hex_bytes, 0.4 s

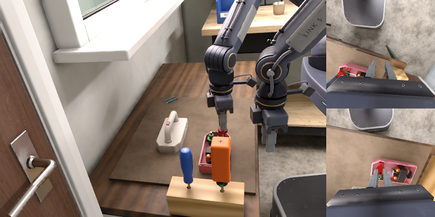R 120 525 745, 0 100 0, 0 0 -100, 13. L 210 491 588, 0 100 0, 0 0 -100, 25. Camera 625, -7 51 86, 99 14 0

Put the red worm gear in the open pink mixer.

8028048A4800800800FFB800800800800800800C62
